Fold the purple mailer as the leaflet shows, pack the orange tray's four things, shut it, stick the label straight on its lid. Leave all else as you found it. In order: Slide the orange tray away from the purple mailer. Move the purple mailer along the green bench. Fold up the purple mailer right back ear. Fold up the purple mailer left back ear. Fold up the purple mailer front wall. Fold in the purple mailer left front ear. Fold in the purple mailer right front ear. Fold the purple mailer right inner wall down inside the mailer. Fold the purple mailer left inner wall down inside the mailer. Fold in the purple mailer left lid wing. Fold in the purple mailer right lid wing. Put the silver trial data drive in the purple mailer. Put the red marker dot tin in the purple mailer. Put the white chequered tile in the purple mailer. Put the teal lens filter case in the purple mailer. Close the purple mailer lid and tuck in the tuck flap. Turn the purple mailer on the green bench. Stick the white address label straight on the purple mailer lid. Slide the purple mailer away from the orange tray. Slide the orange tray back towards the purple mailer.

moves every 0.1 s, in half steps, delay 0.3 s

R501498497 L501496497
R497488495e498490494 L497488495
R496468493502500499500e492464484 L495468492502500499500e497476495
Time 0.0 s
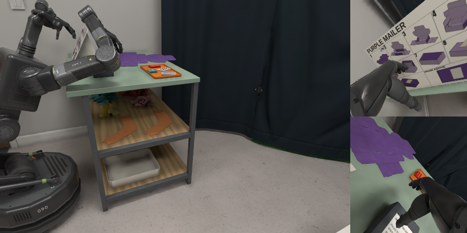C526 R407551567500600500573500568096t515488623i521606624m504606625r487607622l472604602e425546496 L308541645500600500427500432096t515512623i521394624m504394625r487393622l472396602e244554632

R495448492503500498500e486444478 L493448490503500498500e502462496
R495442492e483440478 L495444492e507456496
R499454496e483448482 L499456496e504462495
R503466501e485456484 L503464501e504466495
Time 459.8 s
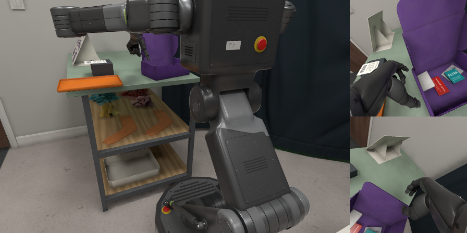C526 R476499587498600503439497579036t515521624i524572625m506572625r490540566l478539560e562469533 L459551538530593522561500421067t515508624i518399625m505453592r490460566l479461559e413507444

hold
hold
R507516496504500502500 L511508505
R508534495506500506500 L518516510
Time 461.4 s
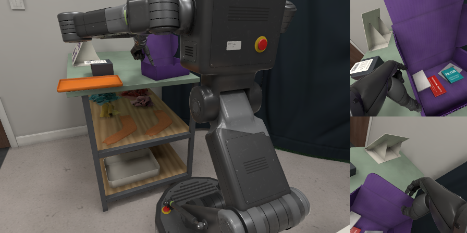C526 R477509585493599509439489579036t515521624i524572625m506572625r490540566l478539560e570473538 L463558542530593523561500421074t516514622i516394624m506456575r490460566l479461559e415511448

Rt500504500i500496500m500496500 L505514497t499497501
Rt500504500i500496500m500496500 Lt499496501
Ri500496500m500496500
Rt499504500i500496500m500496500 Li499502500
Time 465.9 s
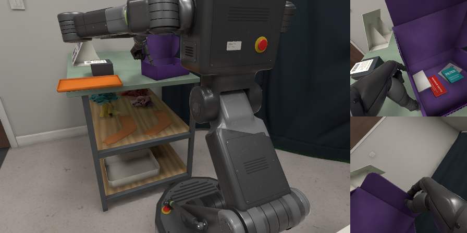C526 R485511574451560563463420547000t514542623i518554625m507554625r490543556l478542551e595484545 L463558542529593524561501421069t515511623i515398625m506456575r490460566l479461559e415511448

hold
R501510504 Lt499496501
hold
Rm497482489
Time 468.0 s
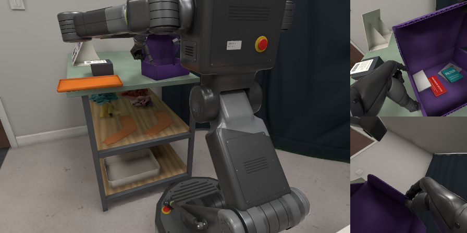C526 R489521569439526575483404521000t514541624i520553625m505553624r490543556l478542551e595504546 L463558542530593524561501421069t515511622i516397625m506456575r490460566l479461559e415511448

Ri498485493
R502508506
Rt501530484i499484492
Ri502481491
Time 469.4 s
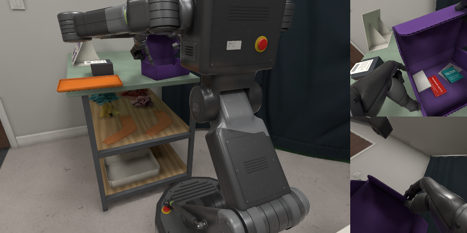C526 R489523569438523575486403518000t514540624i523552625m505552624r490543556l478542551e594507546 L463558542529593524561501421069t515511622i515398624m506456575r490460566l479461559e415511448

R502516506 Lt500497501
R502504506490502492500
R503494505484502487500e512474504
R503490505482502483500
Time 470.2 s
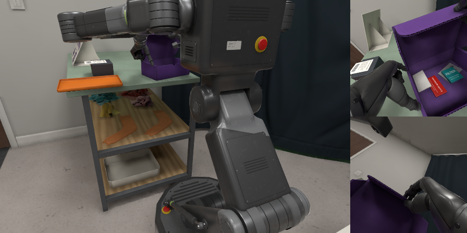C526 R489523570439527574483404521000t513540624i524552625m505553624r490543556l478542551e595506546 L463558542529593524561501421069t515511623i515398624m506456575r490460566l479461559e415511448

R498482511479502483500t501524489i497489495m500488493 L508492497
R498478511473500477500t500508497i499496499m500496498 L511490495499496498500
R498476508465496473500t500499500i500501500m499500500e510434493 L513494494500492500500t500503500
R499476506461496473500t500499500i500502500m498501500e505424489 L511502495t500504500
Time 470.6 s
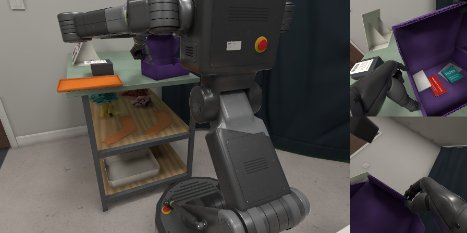C526 R488519571444546569471411536000t513540624i523552625m506552624r490543556l478542551e597496546 L463558542529593523561500421065t515509623i515401625m506456575r490460566l479461559e415511449

R499478506461498473500t500501500i500500499m499500500e500424486 L506508498t500504500e503502505
R498482508460498471500t500501500i500501500m499500500e493428483 L506516501i501501501e503504505
R497490509457498471500t500499499i500503500m499503500e485430481 L506522501i501500500
R497496509457498471500t500492499i501511500m499510500r500499502l500499501 L506522501i501499500
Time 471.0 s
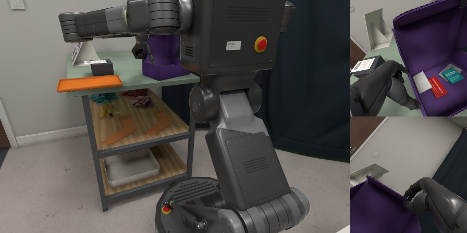C526 R488516572452568555457427553001t514537624i523553625m506554625r490543556l478542551e599485545 L465557541529593524564501423064t515511623i514407626m506456575r490460566l479461559e416511450

R495500511456498469500t501497499i500506500m500505500r500500503l500500503 Li501498500
R495504511457498471500t501493500i500507500m501510500r500500504l500499503 Li501498500
R496502508460498476500t501491500i500508500m501512500r500500504 Lt500501500i501497499
R498502504476500485500t501486501i500513501m501519500r500500504l501497504 L504520502i501496499
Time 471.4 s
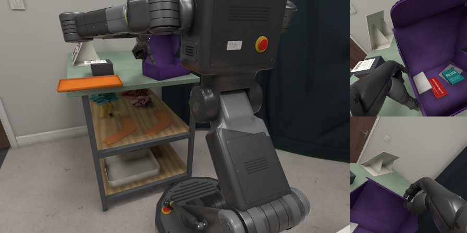C526 R488515572470592527442460571012t514533624i524560625m505560625r490542557l478541552e594469541 L465557541527592527564503423065t515512623i515407627m506456575r490460566l479461559e416511450

R499502503491500494500t500484500i500516500m500516500r500497504 Li501494499
Rt500482500i500517500m500515500r500498504l501499503
Rt500482500i500518499m500514500l501500502 Li501495499
Ri500513500r500500502
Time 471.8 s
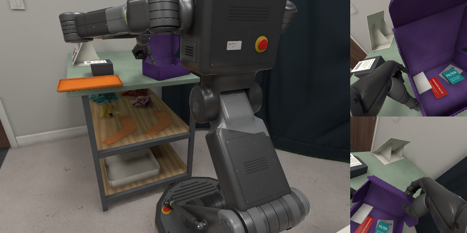C526 R487515573484598506438485577031t515525624i524569625m506573625r490542561l478540555e589467540 L465558541527592527564503424066t515512623i515407626m506456575r490460566l479461559e416512450

Li501496499
R503500505l500501501 Li501495499
R503502508 Li501495498
hold
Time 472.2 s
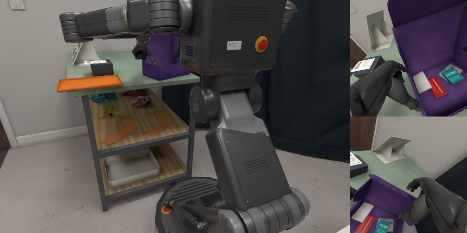C526 R487515573484599506438486577072t515504624i524590625m506591625r490540565l479538559e589467540 L465558541527592526564503423068t515513623i515403626m506456575r490460566l479461559e416512450

hold
hold
Lt501498500i500499500
Li499500500
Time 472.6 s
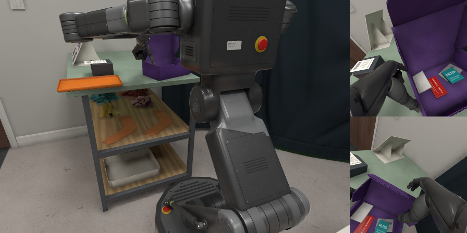C526 R487516573484599506438486577076t515501624i524593625m506593625r490540566l479539560e589467540 L465558542528593526564502423070t515514623i516400625m506456575r490460566l479461559e416512450

Li499502501
Lt501497501i499503501
Li499504501
Lt501496501i499505501
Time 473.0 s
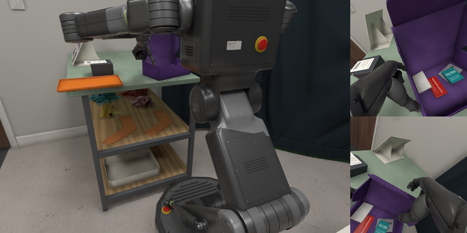C526 R487516573484599506438486577076t515501624i524593625m506593625r490540566l479539560e589467540 L465558542528593526564502423071t515513622i516400625m506456575r490460566l479461559e416512450

Lt501495501i499505501
Lt501494502i499506502
Lt501494502i499507502
hold
L502510499t501495501i499507501
L503496498i499506501
R503500501 L508490495496498498500
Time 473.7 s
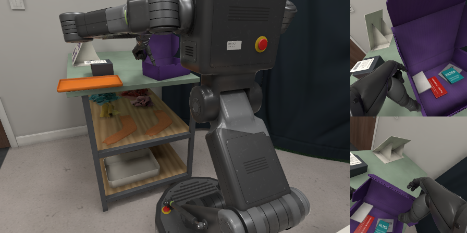C526 R487516573484599506438486577076t515501624i524593625m506593625r490540566l479539560e589467540 L465558542528593526564502423069t515513623i516401626m506456575r490460566l479461559e416511450

R506502498501498502500 L520492487496494498500t501498500
R508504495502496503500 L522498486499494498500t500503500i500503500
R509506496502496503500 L515504490500496500500i500501500
R508506497503496501500 L508512497t499503500
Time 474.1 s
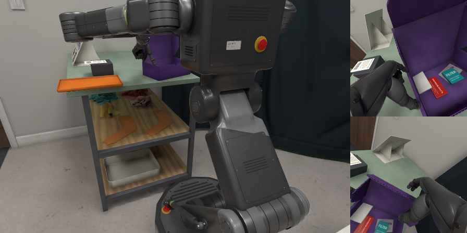C526 R487516574485599506438486577076t515501624i524593625m506593625r490540566l479539560e589467540 L465557541528593525564501423063t515508623i515404626m506456575r490460566l479461559e416511450

R508508497503496501500 L503518501
R504506499501496502500 L503520501t500501500i501501501
R503504501 Li501501500
hold
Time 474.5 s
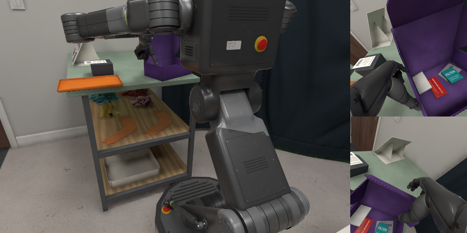C526 R488517573483598507436484575076t515501624i524593625m506593625r490540566l479539560e591468541 L468557540528593526567501425066t515512623i515404626m506456575r490460566l479461559e417512451

L501518502i500500499
hold
hold
Li500501501
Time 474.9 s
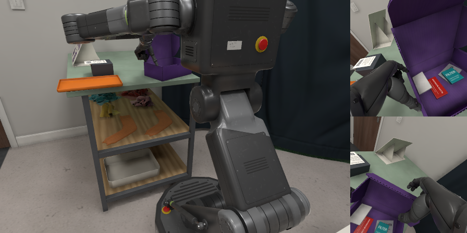C526 R489518573482598507435483574076t515501624i524593625m506593625r490540566l479539560e592469541 L468558540527592527567503426067t515512623i516404626m506456575r490460566l479461559e417513451

Rr500499500 Li500502501
Li500503501
hold
Lt500499500
hold
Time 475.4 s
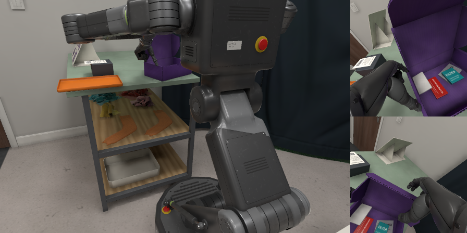C526 R489518573482598507435483574076t515501624i524593625m506593625r490540566l479539560e592469541 L468558540526592527567503426068t515513623i516404626m506456575r490460566l479461559e417513451

hold
R501500502501500502500r500501501 L503516501
R502500503505496504500 L503502501
R502500503507494507500 L503488501
R503500505509492511500 L500476500i499503501
R504498499509492511500e520504501 L498470497
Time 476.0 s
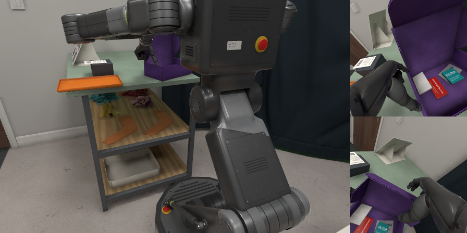C526 R489518573482598507435482574076t515501624i524593625m506593625r490540566l479539560e592469541 L468558540526592528567503426068t515513623i516404626m506456575r490460566l479461559e417513451

R505498497506494506500 L498478494
Li500493498
Li500489497
Li500490497
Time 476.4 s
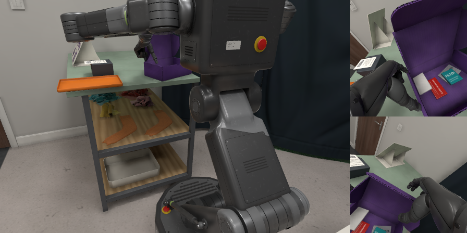C526 R488518574475596512432474569076t515501624i524593625m506593625r490540566l479539560e596470541 L468554540528593525567500425066t515512623i515406627m506456575r490460566l479461559e416511451

Rr500500499 Li500494498
hold
R502496496
R503496493
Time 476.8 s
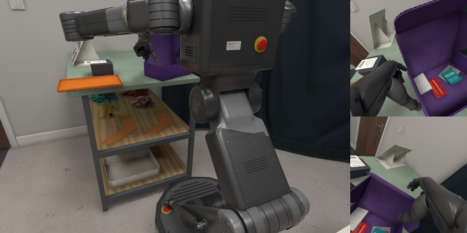C526 R489518574475596513432473568076t515501624i524593625m506593625r490540567l479539560e596470541 L467553539528593525567500425070t515512623i515397624m506456575r490460566l479461559e416510451

Lt500501500
hold
hold
hold
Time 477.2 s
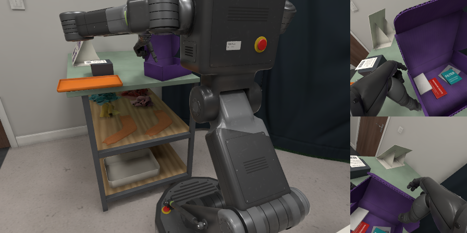C526 R488518573475596513431473568076t515501624i524593625m506593625r490540566l479539560e596470541 L467553539528593525567500425071t515512623i515394623m506456575r490460566l479461559e416510451

hold
hold
hold
Rr500500501
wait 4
Rr500499500 L503498498e501494502
L511498495500496500500e503494508
L518498491500492500500
L521502488500492500500
L521504488500492500500
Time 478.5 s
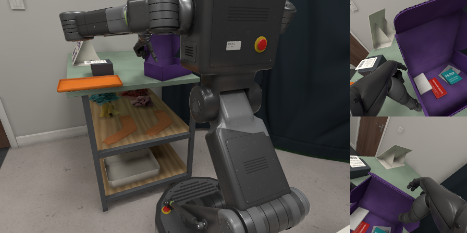C526 R489518573475596513432473568076t515501624i524593625m506593625r490540566l479539560e596470541 L467554539528593525567500425072t515513623i515394623m506456575r490460566l479461559e416510451

Rr500501500 L514514493
L508522497
L504522499
L503514501
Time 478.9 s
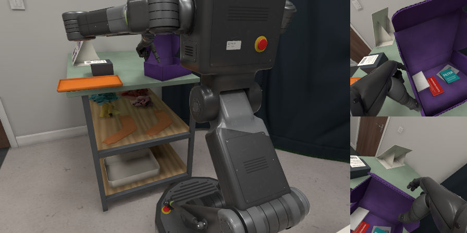C526 R489518573475596513431473568076t515501624i524593625m506593625r490539566l479539560e596470541 L471554537527593526571500429072t515513623i515394623m506456575r490460566l479461559e417511453

L503512501
L504514499t499499500
L503514498
hold
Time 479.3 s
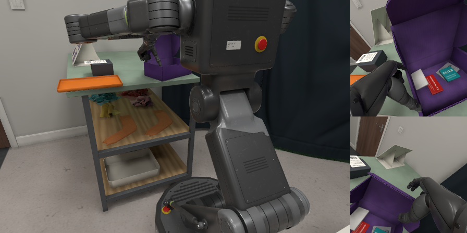C526 R489518573475596513431473568076t515501624i524593625m506593625r490540566l479539560e596470541 L472558537527593527571500430073t516513623i515394623m506456575r490460566l479461559e418513454

Lt498498501
Lt498497501
Li500501500
Lt498497501i500502501
Li500504501
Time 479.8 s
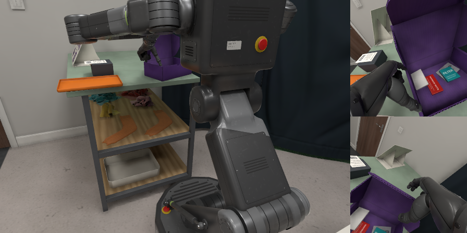C526 R489518573475596513432473568076t515501624i524593625m506593625r490540566l479539560e596470541 L472558537527592527571500430073t516514622i515394623m506456575r490460566l479461559e418513454

L504514499t497496501i500506502
Rr500499501 L504514499498500501500i500507502
Li500508502
Lt497495501i500509503
Li500511503
Lt497494501i500512503
R507500496r499501500 Lt497493502i500512503
R520508482494500494500
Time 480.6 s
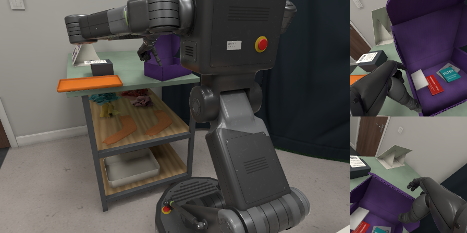C526 R489518573475596513432473568076t515501624i524593625m506593625r490540566l479539560e596470541 L472558538526592528572500430074t516514622i515395624m506456575r490460566l479461559e418513454

R534512468487500487500 Lt497492502i501512503
R543506460480500480500 Lt497491502
R546498458475500476500
R545502456474500474500r501500500 Li500512503
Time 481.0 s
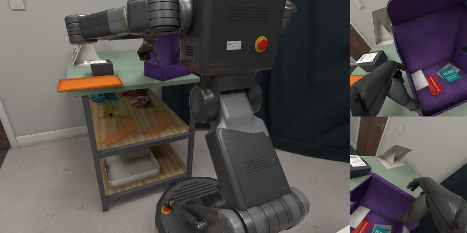C526 R490518571476596512431475568076t515501624i524593625m506593625r490540566l479539560e597470541 L472558538526592528572501430073t516515622i515397624m506456575r490460566l479461559e418513454

R544510457476500475500m500497501e510486493 Lt496493501
R543518460479500478500e508490495
R541526461483500482500
R537532466487500487500m500497501
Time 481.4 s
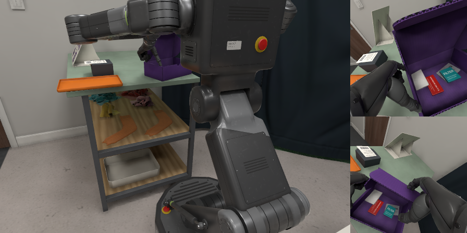C526 R500519562492600496429497570077t515501624i524593625m506595624r490540566l479539560e600467540 L472558537526592528572501430073t516514622i516397624m506456575r490460566l479461559e418513454

R530532473490500492500 Lt496494501
R517532486493500493500
R503530498
R496534505m500501500
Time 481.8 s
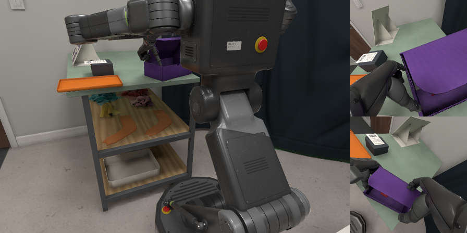C526 R509524553504599484430514570076t515501624i524593625m506592625r490540566l479539560e603466539 L472558537526592527572500430072t515513622i515397625m506456575r490460566l479461559e418513454

R492540510m500504500
R488542515500500500500i501507499m500507500e486514507 Li500510502
R487534516501500502500m500512501
R490518511i500501500m500510500 Li501509502
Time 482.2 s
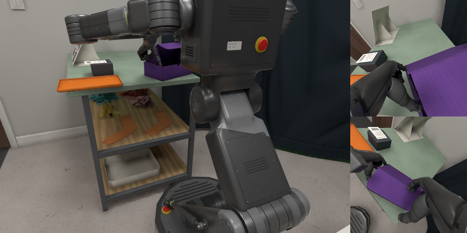C526 R511530551507598481430518569070t515501624i523586626m506586625r490540566l479539560e604468540 L472558537526592527572500430071t515513622i515398625m506456575r490460566l479461559e418513454

Li501509502
R501500502
Ri500499500m500499500
Rm500498501
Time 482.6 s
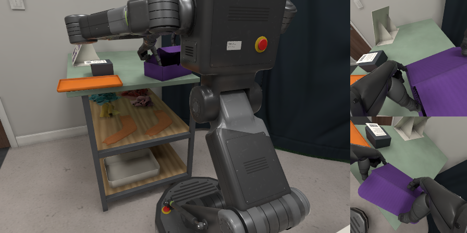C526 R509536553506598482430517569077t515501624i524593625m506595625r490540566l479539560e601471541 L472558537526592528572501430070t515513622i515399625m506456575r490460566l479461559e418513454

Rm500497501 Li501510502
R502502503
Rm499496500 Lt497495500
R502502503m499496500
Rm499496500
Rm499496500 Lt497495501
Rm499496500 Lt495495501
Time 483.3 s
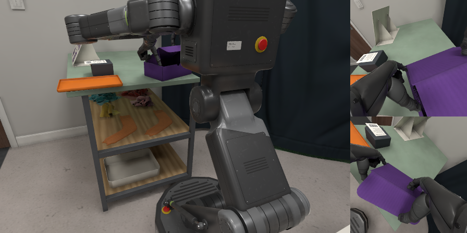C526 R509537553506598482430517569078t515501624i524592625m507595626r490540566l479539560e601471541 L472558537526592528572501430070t515512622i516399625m506456575r490460566l479461559e418513454

Rm499495500 Lt497495501i500510502
hold
Rm500496500
Rm500496500
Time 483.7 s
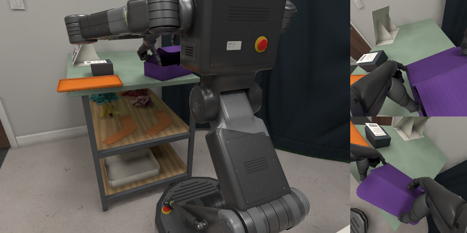C526 R509537553506598482430517569077t515501624i524592625m506594625r490540566l479539560e601471541 L472558537526592528572501430070t515513622i516399625m506456575r490460566l479461559e418513454

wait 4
R493506507m501497499 Lt498495500
R487512513
R488516515502500503500m501499500 Lt498495501
R492516513507500507500 Lt499494501
R493518512508500509500m500501501
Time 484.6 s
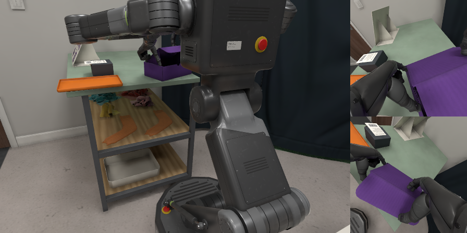C526 R508537554506598482430517569075t515501624i524592625m506590625r490540566l479539560e600471542 L472558537526592528572501430070t514512622i515399625m506456575r490460566l479461559e418513454

R492518510508500509500
R490518511508500509500m500501500
R490518511507500507500m499501500 Lt499495501
R490518511504500507500t500504500m499501500
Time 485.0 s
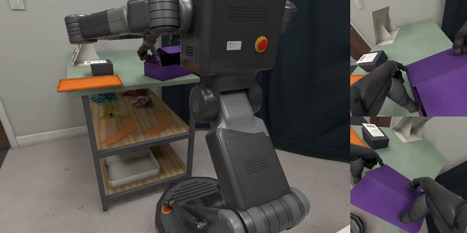C526 R505541557502599486429512570076t515500624i524592625m507590625r490540566l479539560e600474542 L472558537526593528572501430070t515512622i515399625m506456575r490460566l479461559e418513454

R492516510504500507500t500505501m499501501
R493516512505500504500t501506501e494504502
R494514509505500504500t501506501
R496508508t501508501
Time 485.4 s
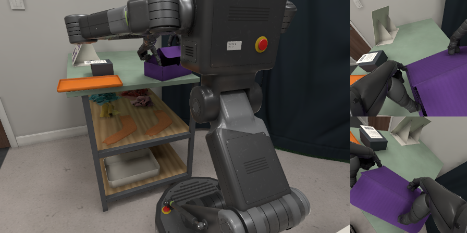C526 R503544559497600491429504570079t514498624i524592625m506592625r490540566l479539560e599476543 L472558537526593527571501430069t515512622i515399625m506456575r490460566l479461559e418513454

hold
Rt501509501
R499502503t501509501m501500499
Rt501510501
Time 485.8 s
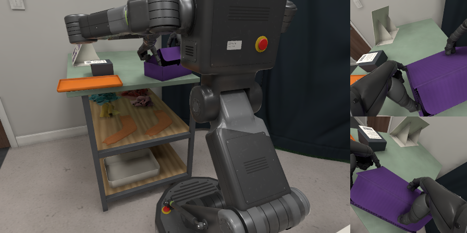C526 R502546560494600494429500570080t515497624i524592625m506593626r490540566l479539560e599477543 L472558537526593527571500430069t515512622i516399625m506456575r490460566l479461559e418513454

hold
Rt500509501
Rt500509501 Lt500495501
hold
